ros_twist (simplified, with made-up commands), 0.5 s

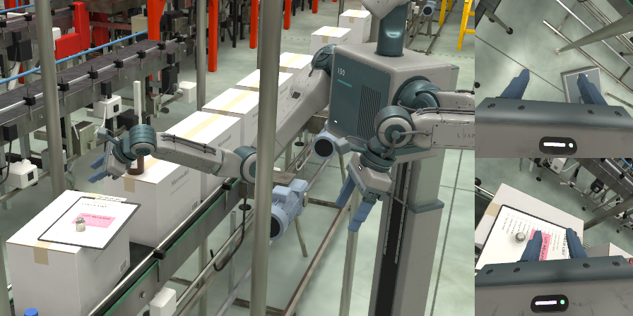R 825 -286 433, 52 -59 -61, -35 -81 47, 39. L 455 424 575, 27 -19 -94, -29 -95 11, 80. Camera 1172 1369 1178, -40 -83 -39, -90 42 3

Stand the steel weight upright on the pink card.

right_twist: {linear: {x: -0.052, y: -0.015, z: -0.014}, angular: {x: -0.61, y: 0.03, z: 0.36}}
right_gripper: {position: 0.036}
left_twist: {linear: {x: 0.081, y: -0.028, z: 0.009}, angular: {x: -0.13, y: -0.30, z: -0.33}}
left_gripper: {position: 0.051}
